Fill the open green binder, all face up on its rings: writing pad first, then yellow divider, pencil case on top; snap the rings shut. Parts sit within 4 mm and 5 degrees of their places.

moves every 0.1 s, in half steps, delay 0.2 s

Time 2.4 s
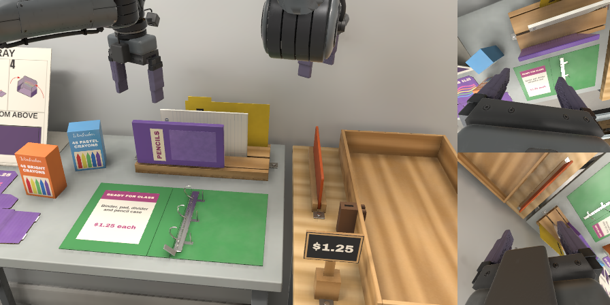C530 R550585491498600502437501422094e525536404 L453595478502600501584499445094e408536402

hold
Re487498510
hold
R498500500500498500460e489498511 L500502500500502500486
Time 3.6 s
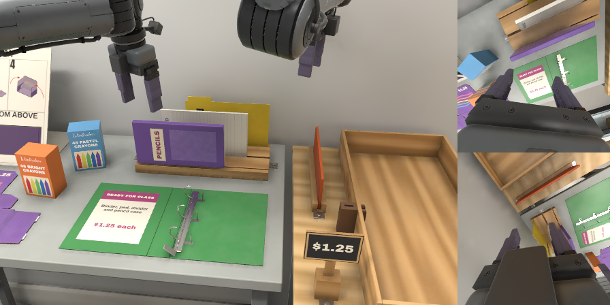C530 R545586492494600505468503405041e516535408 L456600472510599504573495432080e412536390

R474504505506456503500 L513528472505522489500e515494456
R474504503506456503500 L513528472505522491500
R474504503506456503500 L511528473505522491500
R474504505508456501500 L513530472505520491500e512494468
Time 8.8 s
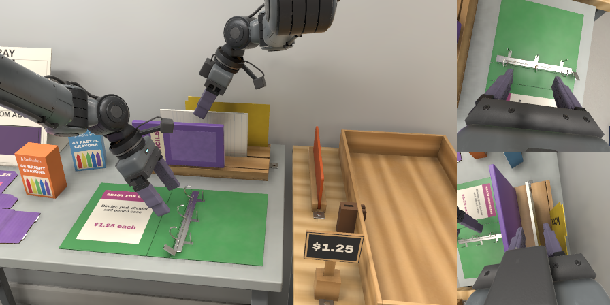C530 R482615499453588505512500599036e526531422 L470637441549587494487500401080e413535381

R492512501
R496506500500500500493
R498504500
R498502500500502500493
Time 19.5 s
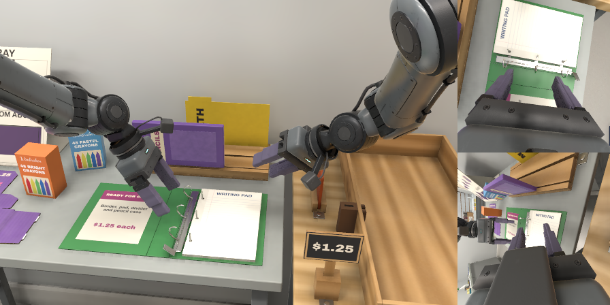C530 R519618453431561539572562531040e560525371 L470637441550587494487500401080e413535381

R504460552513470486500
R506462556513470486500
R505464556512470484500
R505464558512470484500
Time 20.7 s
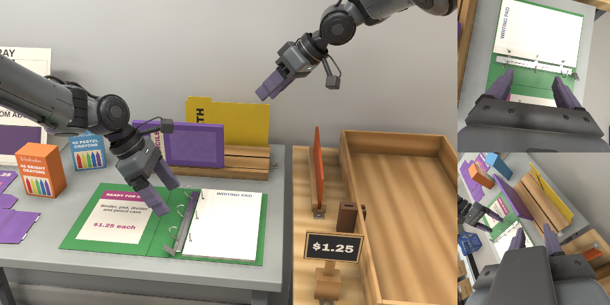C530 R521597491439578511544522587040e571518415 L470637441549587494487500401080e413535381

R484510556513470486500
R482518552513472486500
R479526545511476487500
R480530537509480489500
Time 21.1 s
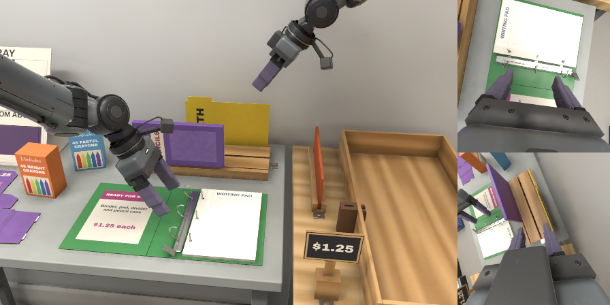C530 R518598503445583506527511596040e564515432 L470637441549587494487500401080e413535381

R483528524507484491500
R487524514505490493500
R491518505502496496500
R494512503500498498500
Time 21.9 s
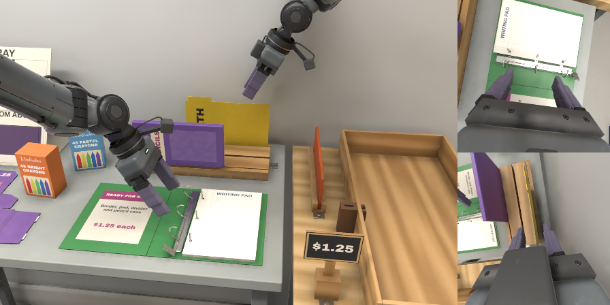C530 R513607510452587503512503599040e554513443 L470637441549587494487500401080e413535381

R492504499502500500500
R480510498
R464520498502502500500
R452528502502502500493
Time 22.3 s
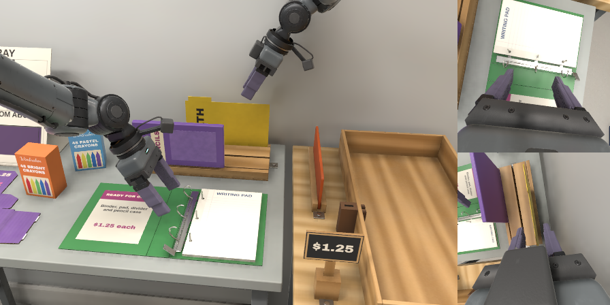C530 R511608510452587504512502599040e553513442 L470637441550587494487500401080e413535381

R450534502
R452534506502500500500
R462532504502500500493
R470530501502500500493
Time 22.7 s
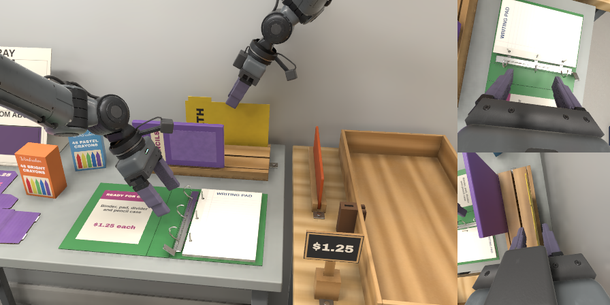C530 R499615511452587505513501599029e544515445 L470637441549587494487500401080e413535381

R482522500502500500494
R492512499502500500493
R498506500502500498493
R498504500500500500493
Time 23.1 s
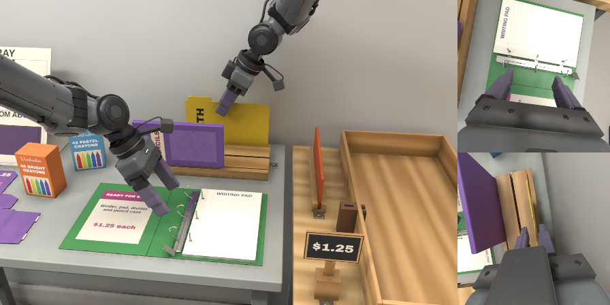C530 R496619511452587506513500599019e538515447 L470637441549587494487500401080e413535381

R498502500500500500494
R500500502500500500496
hold
R500500500500500500497
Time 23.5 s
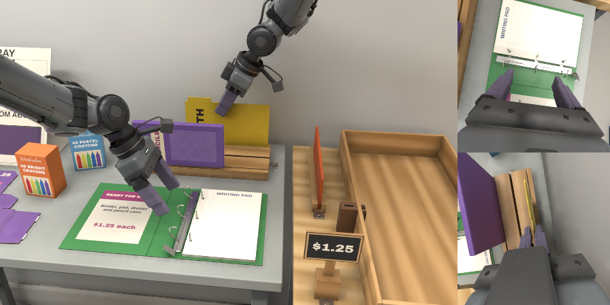C530 R496620511452587506513500599006e538515447 L470637441549587494487500401080e413535381

hold
hold
R500492500
R500480500
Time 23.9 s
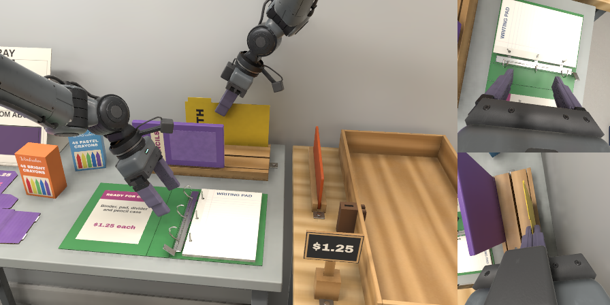C530 R496620511452587506513500599005e538515447 L470637441549587494487500401080e413535381

R502462500500500500504
R502446498500502500500
R502436498496506504500
R501430494493512509500
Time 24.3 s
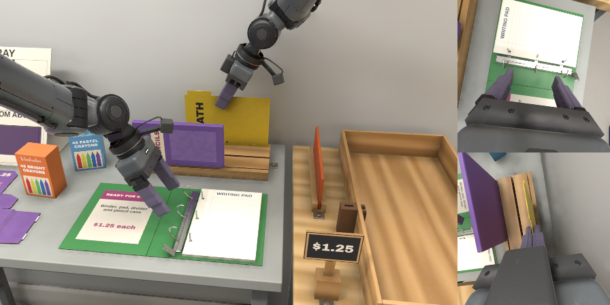C530 R496610511452588507514500599005e545517442 L470637441550587494487500401080e413535381

R502428486490520515500
R507428475486524518500
R514432464484526520500
R517438458484526520500
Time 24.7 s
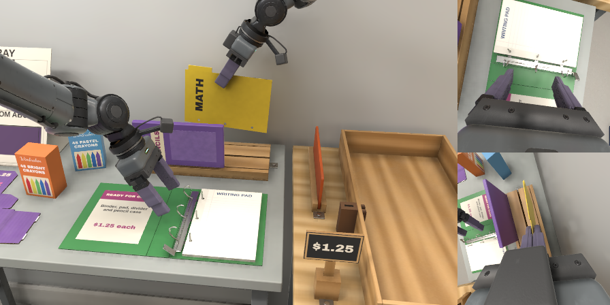C530 R497596507445583508527509596005e555518434 L470637441550587494487500401080e413535381

R518448450484526520500e534516430
R518456444486528520500e541510423
R519466435486528520500e551500420
R518476433484526520500e543500416
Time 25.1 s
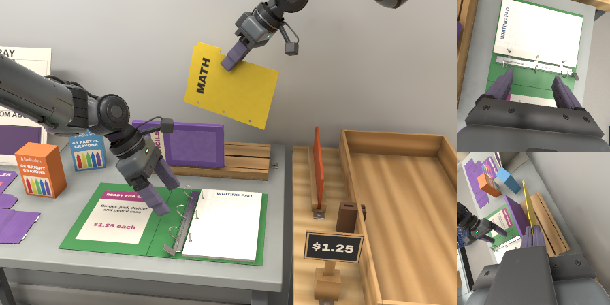C530 R501583495435575513546526585005e564521419 L470637441550587494487500401080e413535381

R516490432484526520500
R512502430486526520500
R512512432486528520500
R510522434486528520500
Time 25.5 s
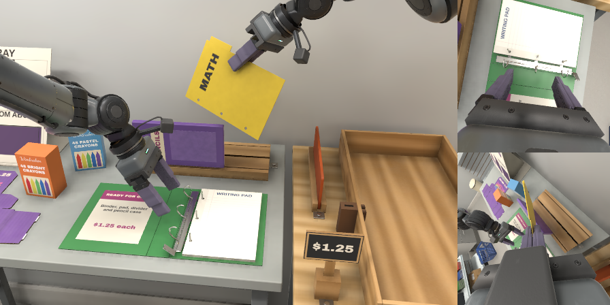C530 R505581479427566519557542571005e571521399 L470637441550587494487500401080e413535381

R507530437486528520500
R505534439486526520500
R505540441484526518500
R504544445484528518500
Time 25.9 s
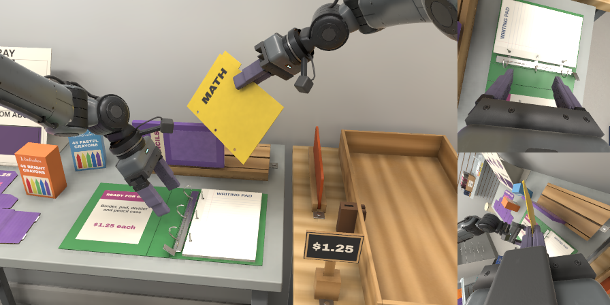C530 R506588466423557528562558552005e570522380 L470637441550587494487500401080e413535381

R502546447486528518500
R502550449486528518500
R503552453486528518500
R503554455486526518500
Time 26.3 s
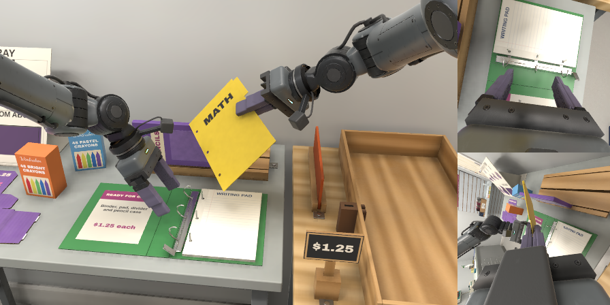C530 R507599454423550538562572531005e563522367 L470637441549587494487500401080e413535381

R503556459486526518500
R504556463486526518500
R502556468486526518500
R501554474486524518500
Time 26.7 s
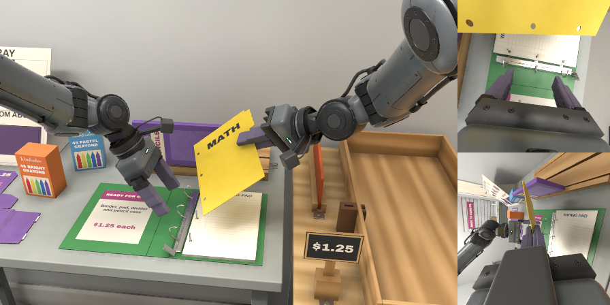C530 R508611445425544549555583511005e556524361 L470637441549587494487500401080e413535381

R502548482487520514500
R503542490491516509500
R501534494495512507500
R500528498496508504500
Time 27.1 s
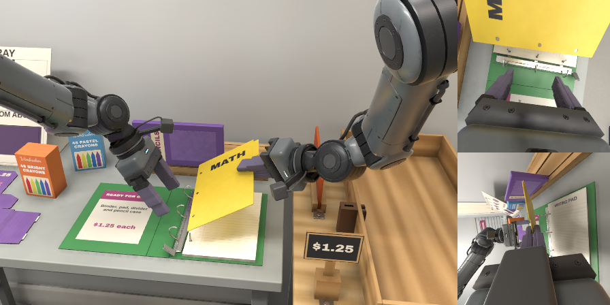C530 R508621442428541556548588497005e550527364 L470637441549587494487500401080e413535381

R500522500
R500516500
R502512500498500500500
R500508500
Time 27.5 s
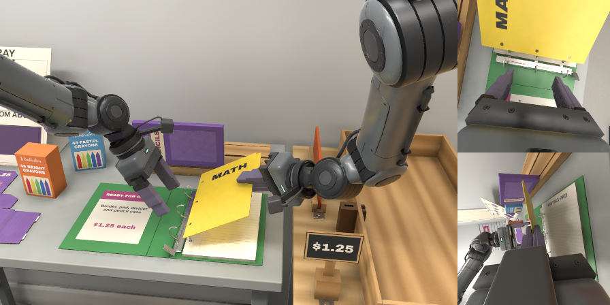C530 R508626441429540558546589494005e549529368 L470637441549587494487500401080e413535381

hold
R500502500
hold
hold
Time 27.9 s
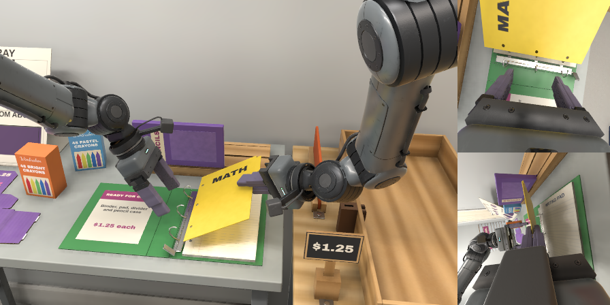C530 R508627441429541557546589494005e549530369 L470637441549587494487500401080e413535381

hold
R498500498
R498502496500500502500
R497506494
R497508494
R498510496
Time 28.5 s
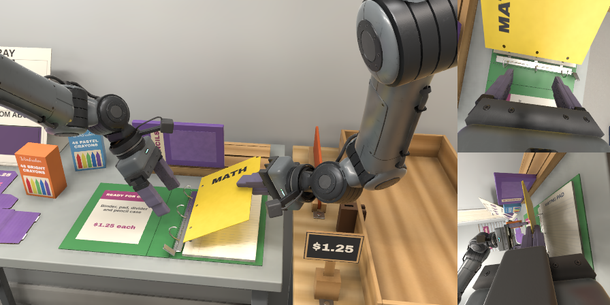C530 R508628440429540558545589494005e549530370 L470637441549587494487500401080e413535381

R500512498
R500514500
R500516500
R500514500
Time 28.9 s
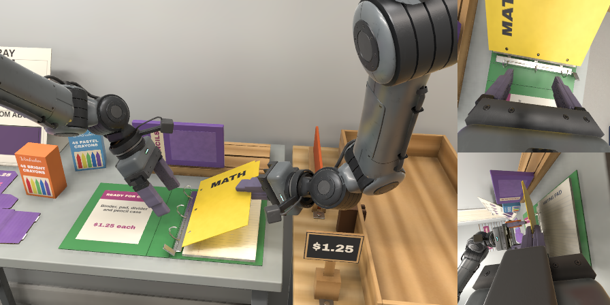C530 R507630440429540558545589494005e549531373 L470637441549587494487500401080e413535381

R500510500
R500506500
hold
hold
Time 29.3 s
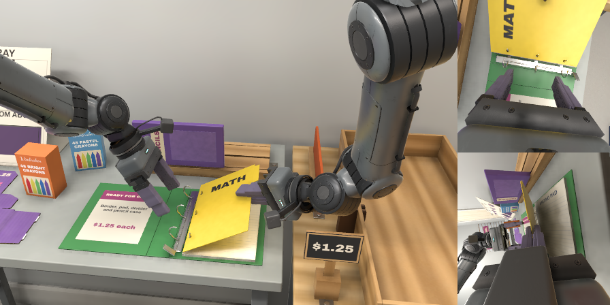C530 R507633440429540558545589494005e548532377 L470637441549587494487500401080e413535381

hold
hold
hold
R498500498
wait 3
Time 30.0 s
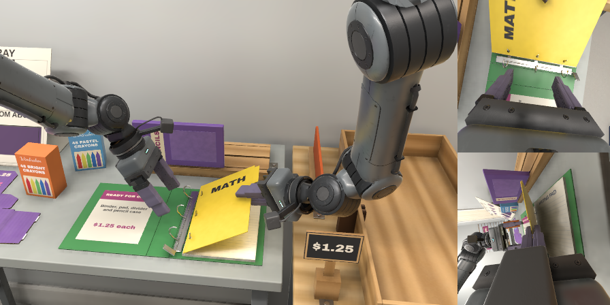C530 R507633440429540558545589494005e548532377 L470637441550587494487500401080e413535381

R500500500500500500525
hold
hold
hold
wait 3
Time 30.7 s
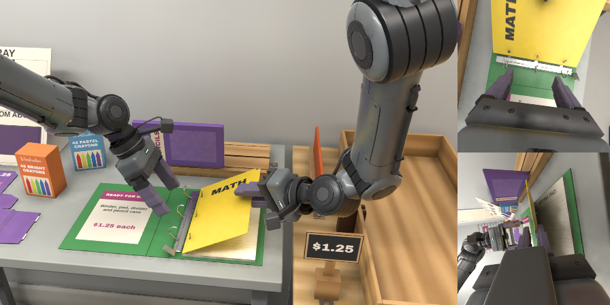C530 R507633440429540558545589494029e548532377 L470637441550587494487500401080e413535381

R504508502499500494500
R508518501498500486500
R514528498498500480500
R520534496497500476500
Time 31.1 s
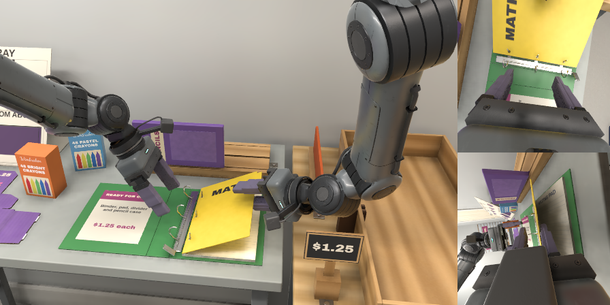C530 R508635440431544557549587493030e548532375 L470637441550587494487500401080e413535381

R526528497497500478500
R526516497498502486500
R528508497
R528502497500500498500
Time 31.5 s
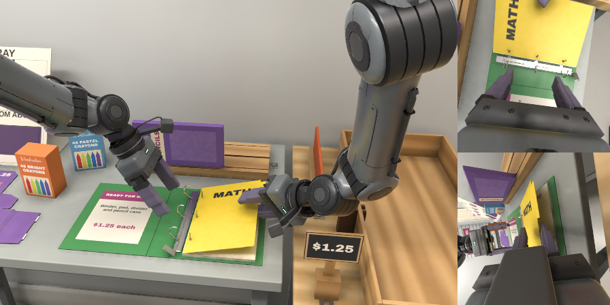C530 R512640439438554557561579492030e547531373 L470637441549587494487500401080e413535381

R524500499
R516500498
R508500497
R502500500
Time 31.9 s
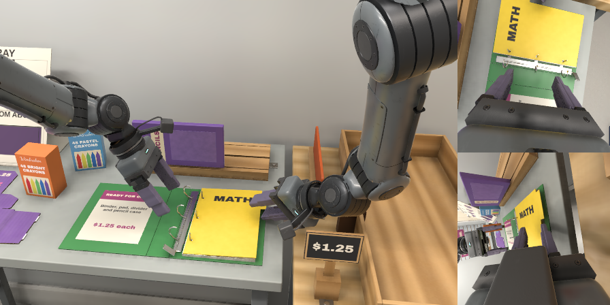C530 R518641439439555557562578491030e549531374 L470637441550587494487500401080e413535381

hold
hold
R500494500500498498510
R500484500502494496500
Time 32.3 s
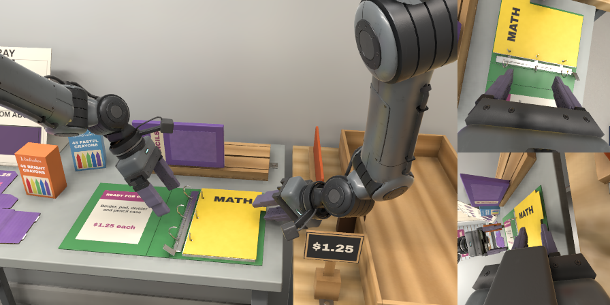C530 R518641438439555557562578492030e550531374 L470637441549587494487500401080e413535381

R498472502505490493500
R495460505507484491500
R491452509509476487500
R487448514512472484500
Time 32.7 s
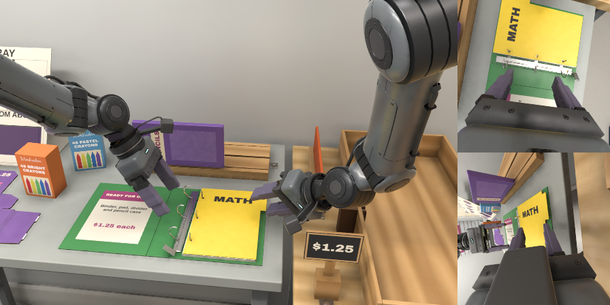C530 R518635439437557553566575499040e552528368 L470637441550587494487500401080e413535381

R486448518514470484500
R484450520512470484500
R482452522512470484500
R481452526512470482500
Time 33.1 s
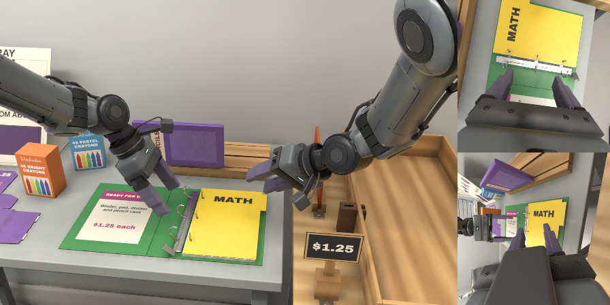C530 R514622443433561543573563524040e558524364 L470637441550587494487500401080e413535381

R479454527512470482500
R479456529512470484500e518496518
R477460531512470484500e515498524
R476462533514470484500
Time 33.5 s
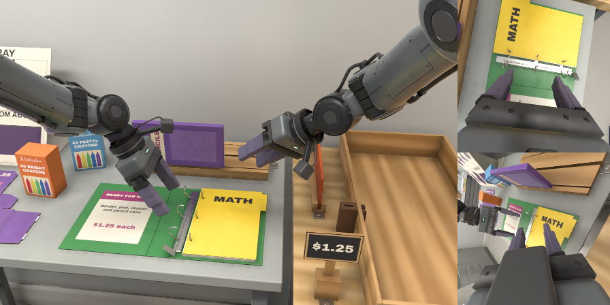C530 R510612449433566533573550547040e564522366 L470637441550587494487500401080e413535381

R476464533514470484500
R474464535512472482500
R472468537512470482500
R470472538512470484500
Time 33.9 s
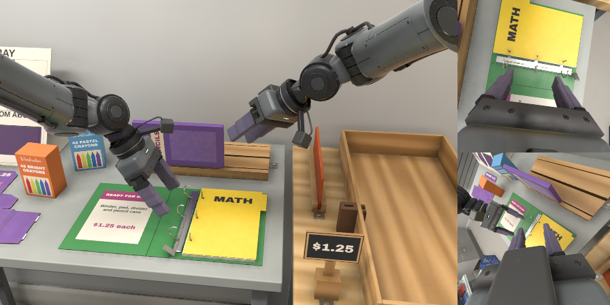C530 R504604457435572525565535567040e568522374 L470637441549587494487500401080e413535381

R470474538512470484500
R468478538512470482500
R464484540512470482500
R462490541512472484500
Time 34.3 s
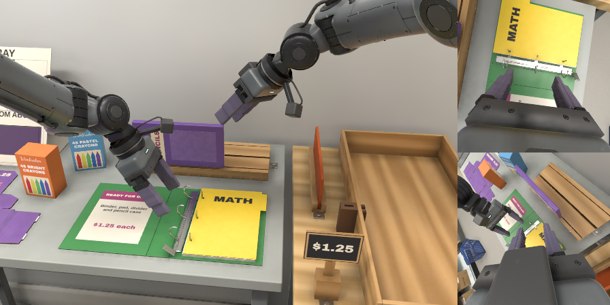C530 R498599465439577519553522582040e568523386 L470637441549587494487500401080e413535381

R462498541512472484500
R462504539512470482500
R462510535512470482500
R463518530512472484500
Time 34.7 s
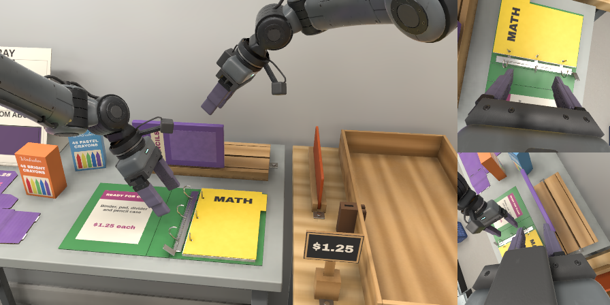C530 R490598474446583513535508593040e563526401 L470637441549587494487500401080e413535381

R469522524511476487500
R476524517509480487500
R481522510507486491500
R487520506503490494500
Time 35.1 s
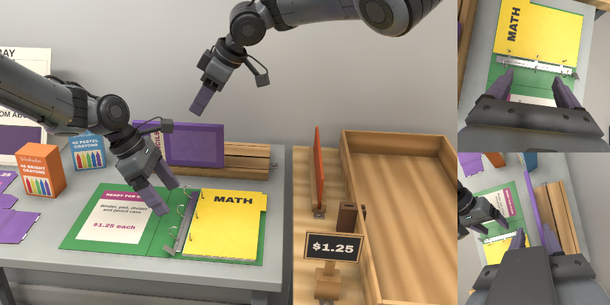C530 R482604479454588510516497599040e557527411 L470637441549587494487500401080e413535381

R492514501
R496508502502498498500
R498506500
hold
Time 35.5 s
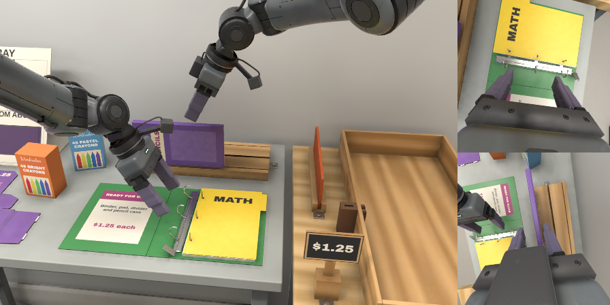C530 R481606480456589510512495599040e555528414 L470637441549587494487500401080e413535381

hold
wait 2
R493504505
R481510510498500500500
R465518514
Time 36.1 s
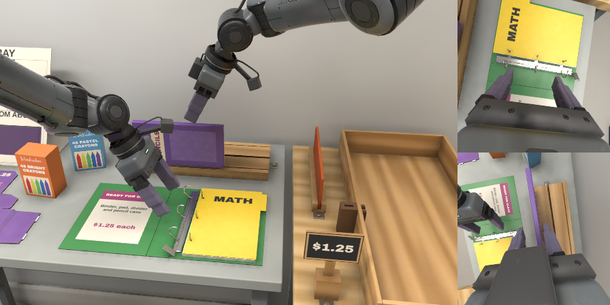C530 R480607480456589510512495599040e554528414 L470637441550587494487500401080e413535381

R455526515498500500494
R451532512
R453534510
R461534507498500500500
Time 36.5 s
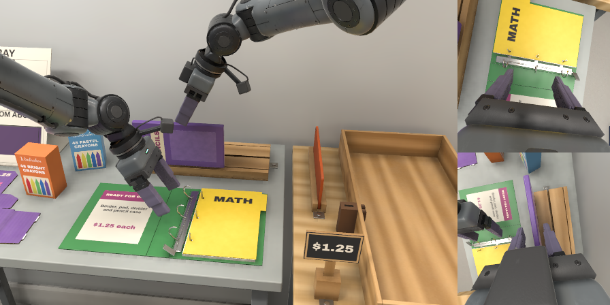C530 R471613484456589508512496599040e545529419 L470637441549587494487500401080e413535381

R471530507
R485522506498502500500
R494514503498502500493
R496506502498500500500
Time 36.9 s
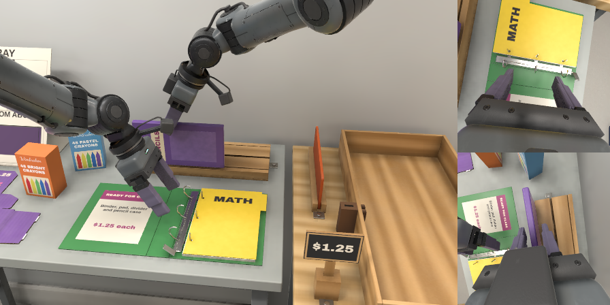C530 R464619485455589507512498599034e537530423 L470637441549587494487500401080e413535381

R498504502498500500493
R500502500500500500500
R500500498500500500493
hold
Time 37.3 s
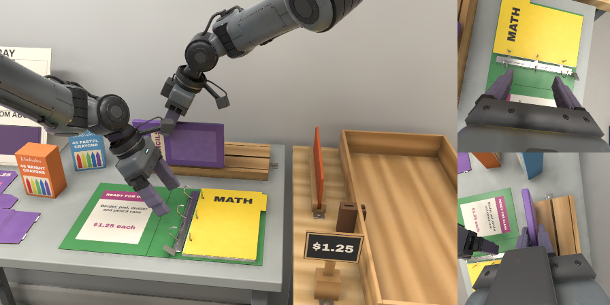C530 R464620485455589506512499599020e536529424 L470637441549587494487500401080e413535381

R500500500500500500493
R500498500
R500490500
R500480500
R502462502
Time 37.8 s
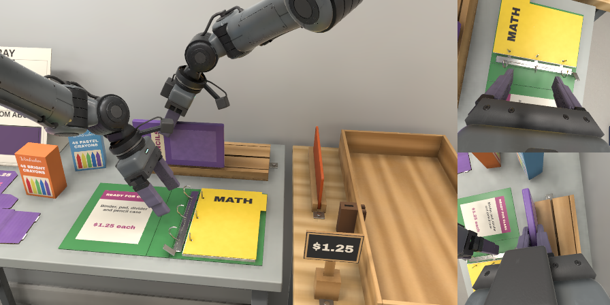C530 R464619485455589507512499599017e537530424 L470637441549587494487500401080e413535381

R502448502500502502500
R500442500496506504500
R502446496493512509500
R505450491489518513500
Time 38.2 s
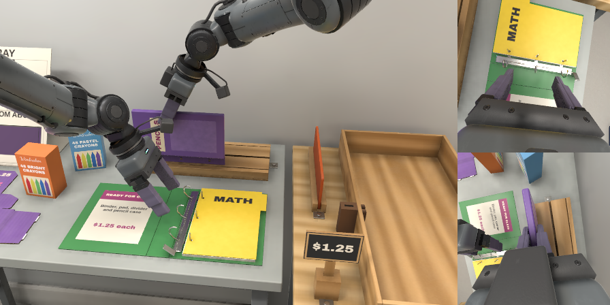C530 R464611485455589507514499599017e540530422 L470637441550587494487500401080e413535381

R511454487486524518500
R516454482484526520500
R524456477484526520500
R531462470484526518500
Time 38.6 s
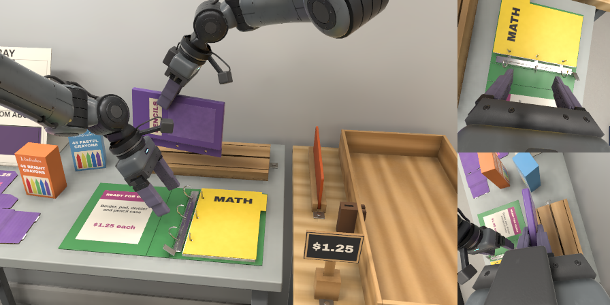C530 R465599483446584507529510595017e545531415 L470637441550587494487500401080e413535381

R534468466486528518500
R538474463486528520500e526504429
R542480461484526520500
R542486459484526520500
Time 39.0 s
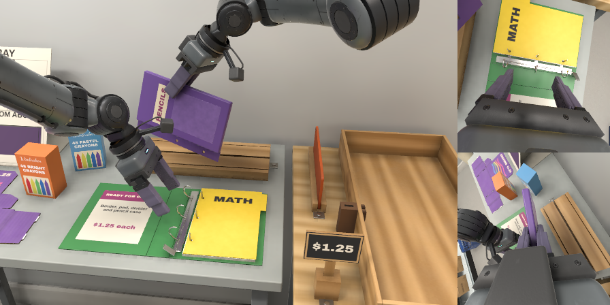C530 R474591475435575511547528584017e551531401 L470637441550587494487500401080e413535381

R544492459486526520500
R543502457486526520500
R543508457484528518500
R544514459484528518500
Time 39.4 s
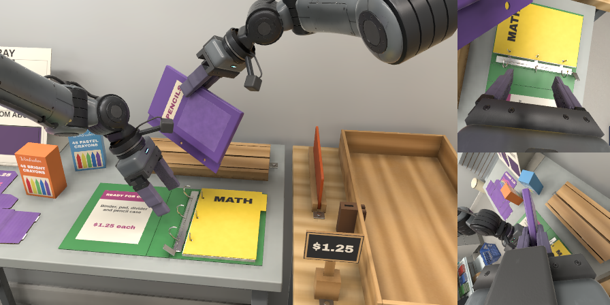C530 R483589466427566517557545569017e556530385 L470637441550587494487500401080e413535381

R544522459486526520500
R542528459486526520500
R538534461486528518500
R536538466484528518500
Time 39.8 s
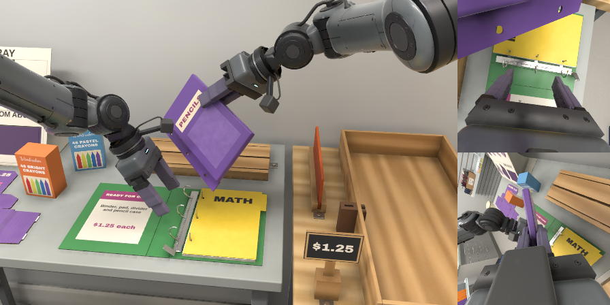C530 R493593456422558526562561550017e558526371 L470637441550587494487500401080e413535381

R534542466484526520500
R531546468486526520500
R529550472486528518500
R525552477484528518500
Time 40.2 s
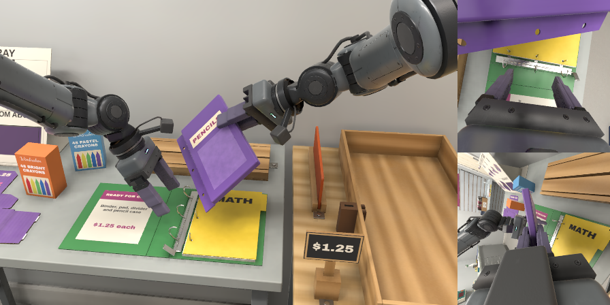C530 R500601449421550535561573532017e555525363 L470637441550587494487500401080e413535381

R524552481484526518500
R518550486486526518500
R513548488486524516500
R509542491487520514500
